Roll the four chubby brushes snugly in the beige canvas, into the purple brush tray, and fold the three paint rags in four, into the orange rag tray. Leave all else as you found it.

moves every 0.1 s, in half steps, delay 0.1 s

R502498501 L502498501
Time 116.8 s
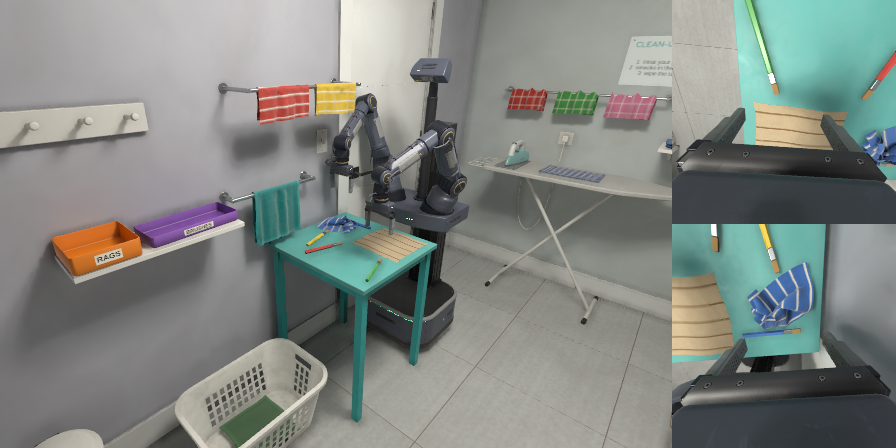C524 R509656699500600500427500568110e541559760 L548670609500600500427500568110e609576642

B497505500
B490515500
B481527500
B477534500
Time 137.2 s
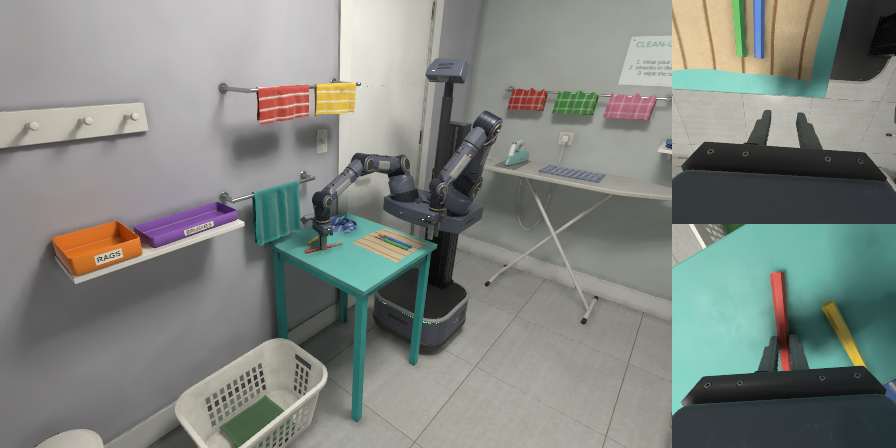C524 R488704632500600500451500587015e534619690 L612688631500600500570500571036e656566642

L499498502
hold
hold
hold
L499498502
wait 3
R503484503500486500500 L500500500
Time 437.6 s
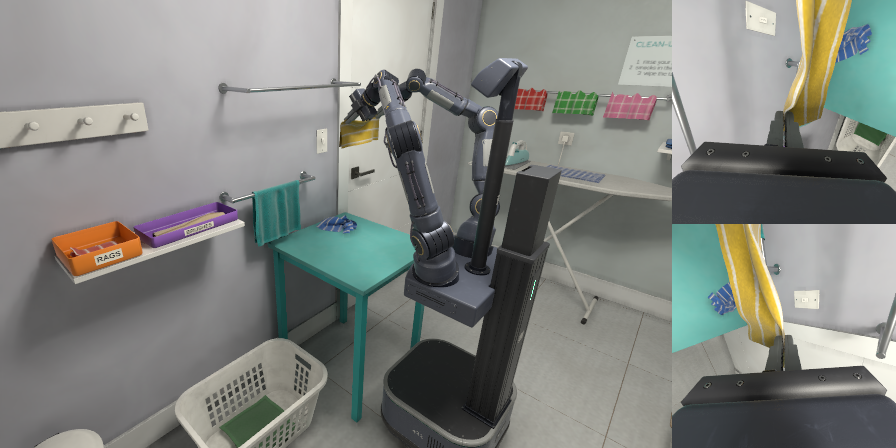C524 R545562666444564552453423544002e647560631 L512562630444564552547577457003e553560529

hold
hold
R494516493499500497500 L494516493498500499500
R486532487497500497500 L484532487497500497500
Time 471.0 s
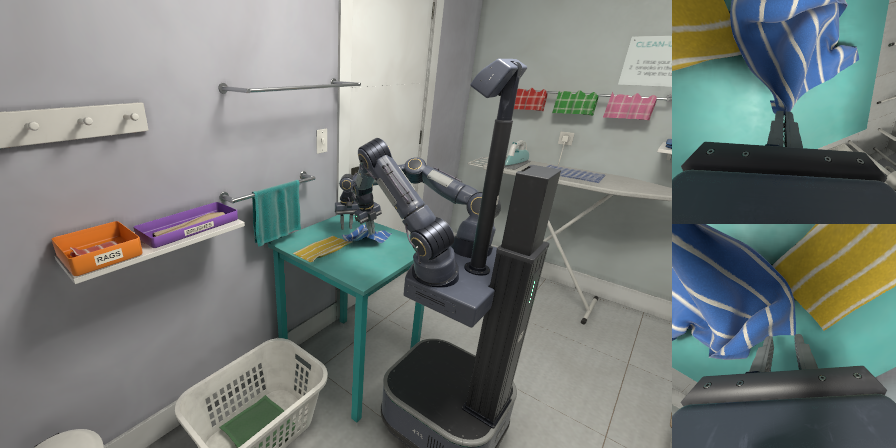C524 R516695669500600500402500482030e591619658 L544686635523597512585474545002e535580566

L503498499
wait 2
R502508496e498514504
R502518496
R502524496
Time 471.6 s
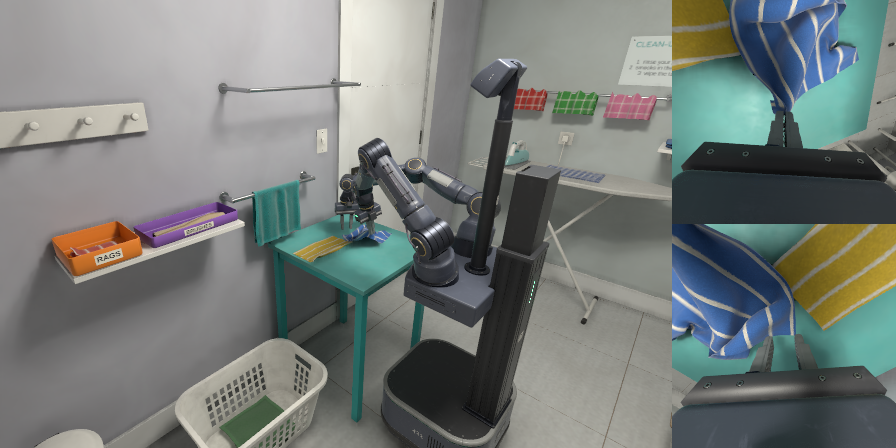C524 R516697669500600500402500482030e592620659 L544686635523597512585474545002e535580566

R500522496
R500522496
R500520496
R501516498
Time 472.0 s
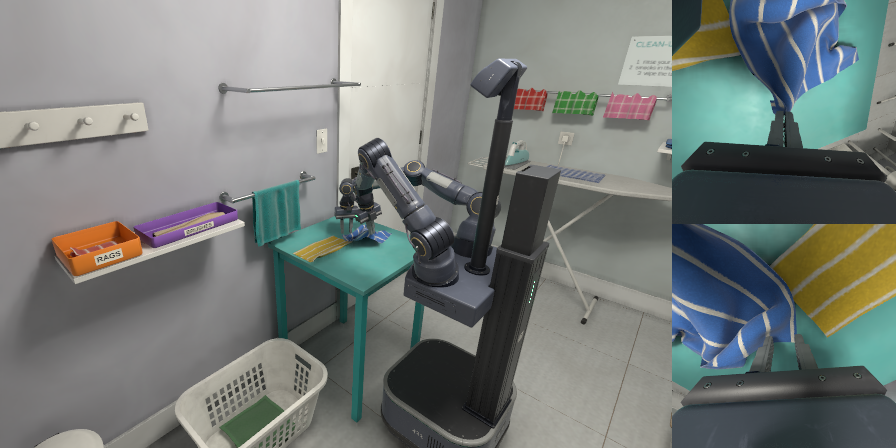C524 R516701668500600500402500482030e591622659 L544686635523597512585474546002e535580566

R501510498
R503508499
R503508499
hold
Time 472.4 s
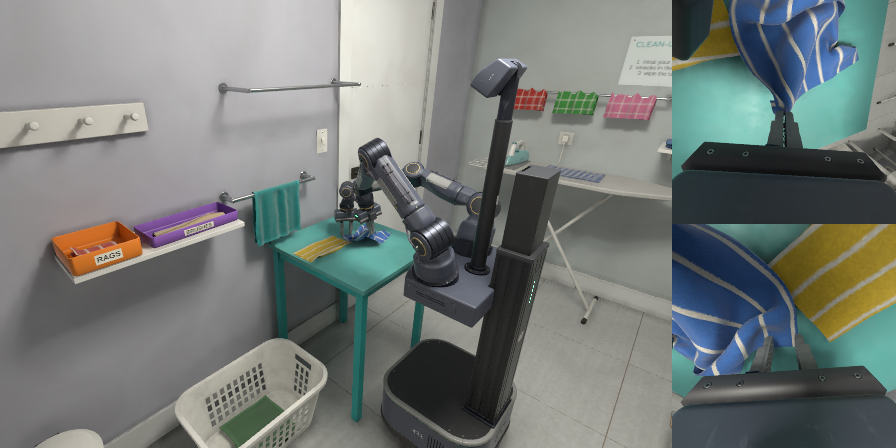C524 R516704668500600500402500482030e590624659 L544686635523597512585474545002e535580566

hold
R503504499500500500495
hold
R503504499500500500495
hold
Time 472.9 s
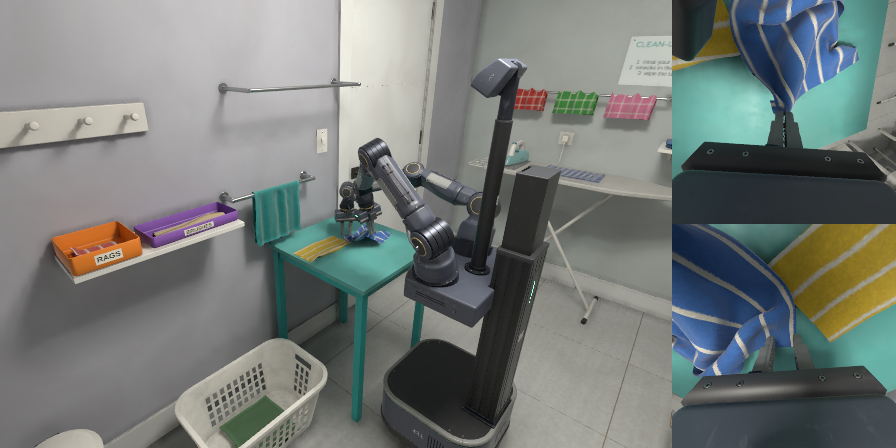C524 R516704668500600500402500482025e591624659 L544686635523597512585474546002e535580566

R503504499500500500495
hold
hold
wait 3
R501504498500500500495
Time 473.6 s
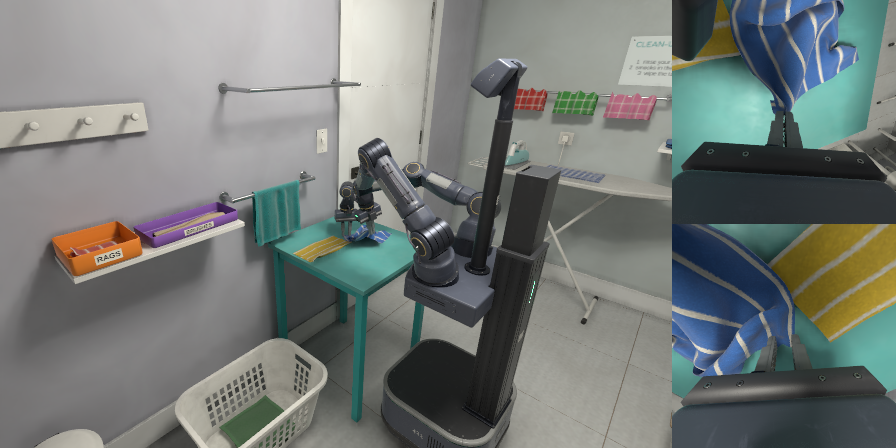C524 R516704668500600500402500482020e591624659 L544686635523597512585474545002e535580566

hold
hold
hold
R503504499500498500495
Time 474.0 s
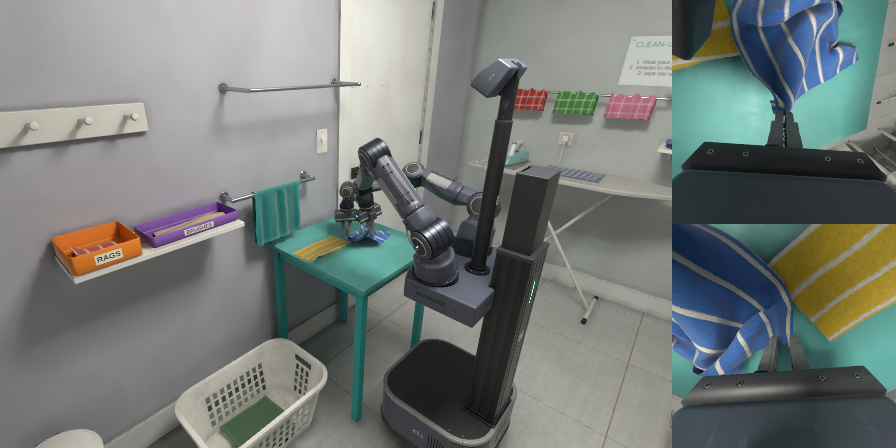C524 R516704668500600500402500482016e590624659 L544686635523597512585474545002e535580566

hold
hold
hold
R503504499500500500496
hold
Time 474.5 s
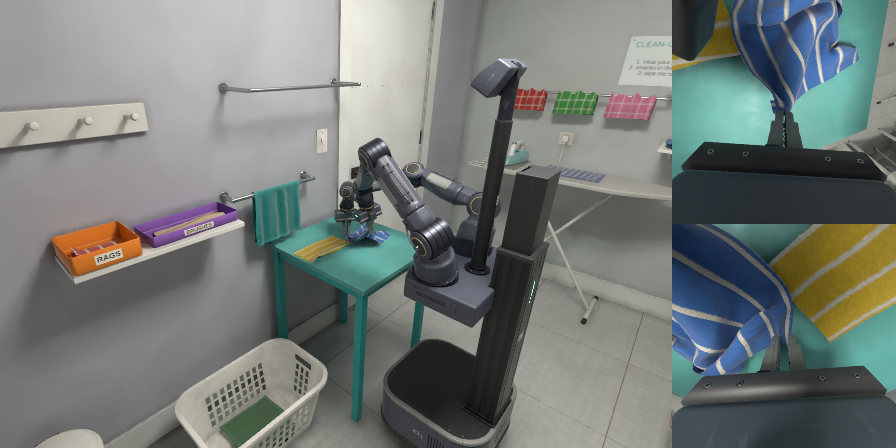C524 R516704668500600500402500481011e591624659 L544686635523597512585474546002e535580566

R503504499500500500497
hold
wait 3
R503504497500500500504
hold
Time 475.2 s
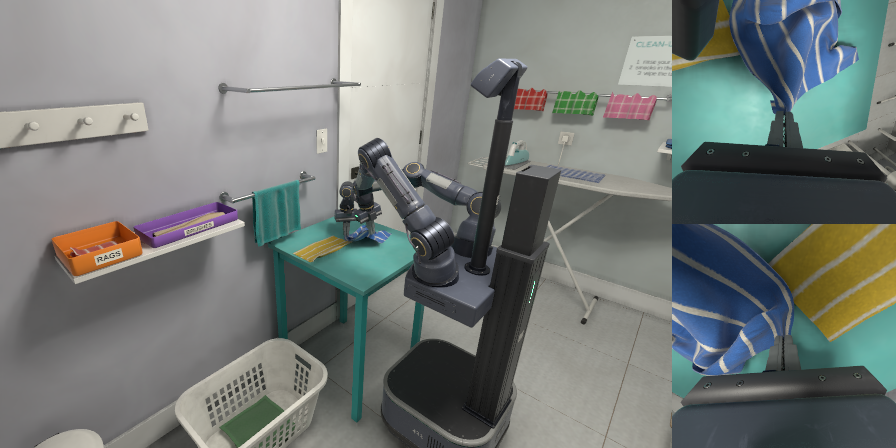C524 R516704668500600500402500481001e591624659 L544686635523597512585474545002e535580566

hold
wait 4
R503494499 L501500498
R504484500 L501500498500502500500
R511472505500508500500 L499498493499510502500
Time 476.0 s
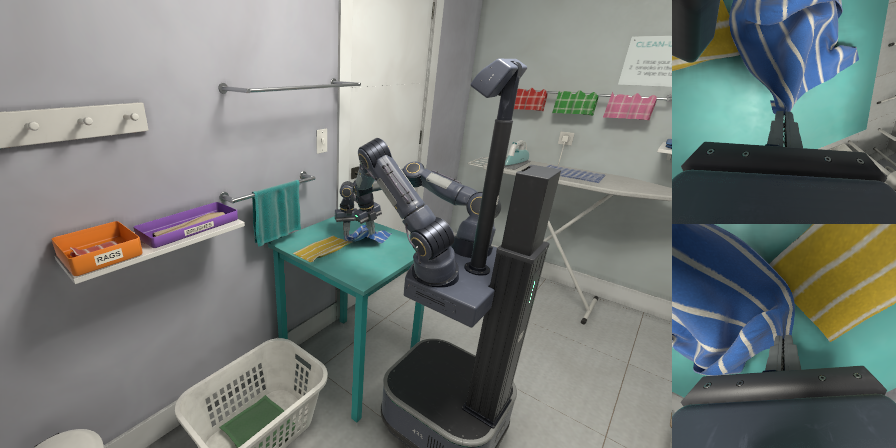C524 R516703668500600500402500481001e591623659 L544686635523597512585474545002e535580566

R519466511500514500500 L499494487500518504500
R527462514500518500500 L497490486502522505500
R530460515500518500500 L496488485502524505500
R529458513500518500500 L495484487500524504500
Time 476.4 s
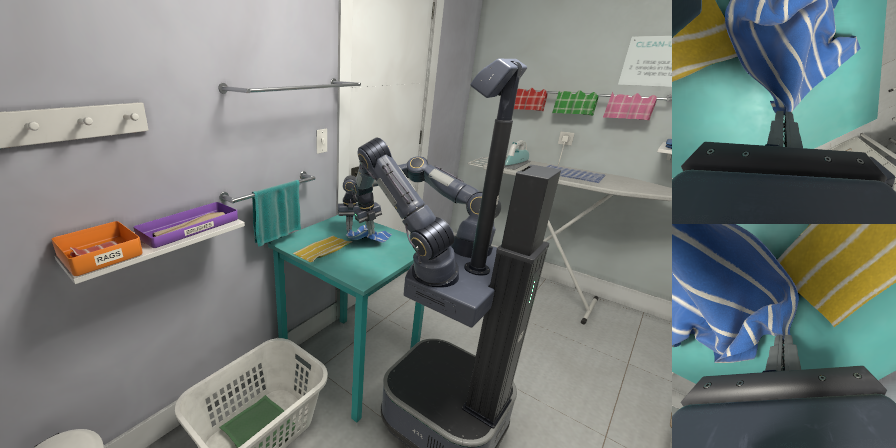C524 R521696671500600500400500493001e596616662 L543684632521597509592477531002e535579564

R529456513500518500500 L493482486500524504500
R532454512498518499500 L492482488500522504500
R533452510498518499500 L492480488499522506500
R531450509501518498500 L491476490501524507500
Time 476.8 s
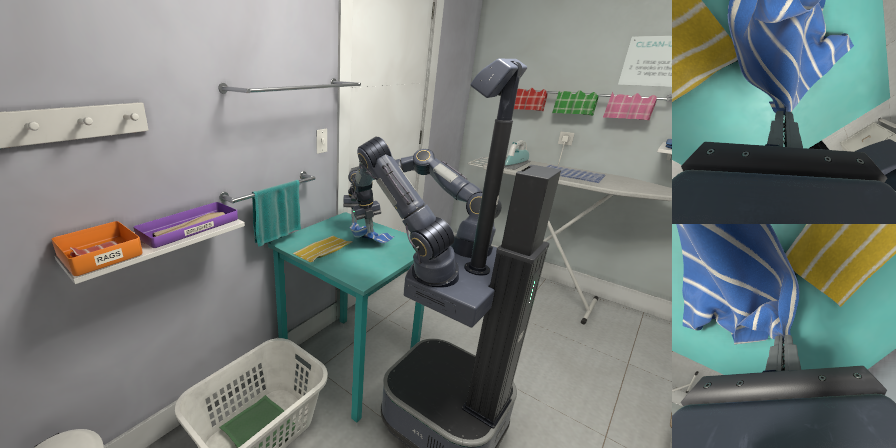C524 R526687673500600500400500505001e601610663 L541681630520598506596480517002e535578562

R533448510501518498500e530472506 L491474492502524505500
R535446509500518500500 L491474492500524504500
R534448506500518500500 L490470493499524506500
R533448503500518500500 L490460493501524507500
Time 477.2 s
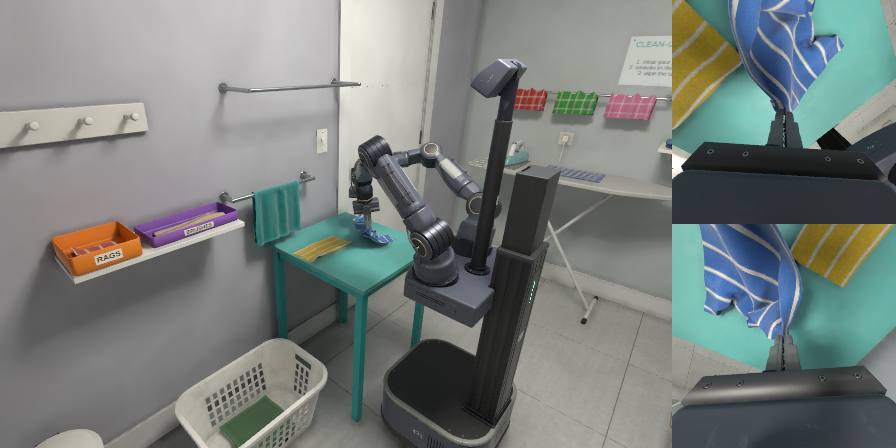C524 R534675675500600500402500520001e610601665 L539675628516599503599484497002e535576559

R535446504500518500500 L489450495502524505500
R536444502500518500500 L489446495500524504500
R537446501500518500500 L488446497499524506500
R535450500500518500500 L487448499499524506500
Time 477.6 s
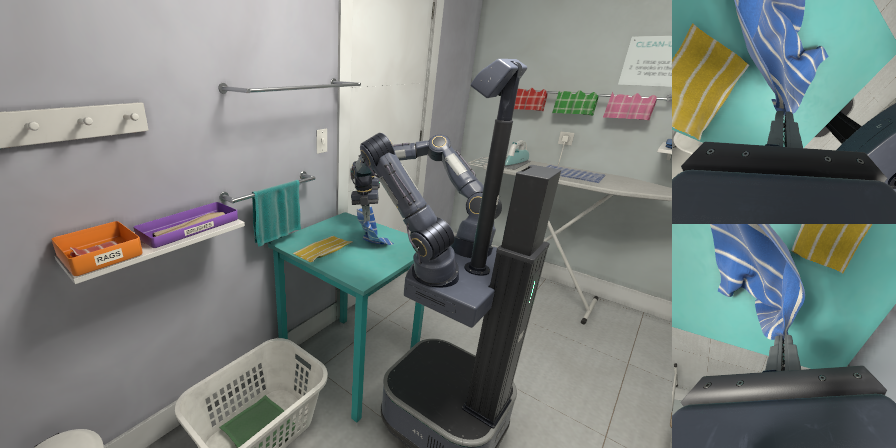C524 R541664676500600500406500533001e618593663 L536664628512599502597488480002e537574555

R535448500498518499500 L487450501500524504500
R536450498498518499500 L488452502500524504500
R537450496500518500500 L488452503502524505500
R537452494501518498500 L488452503501524507500
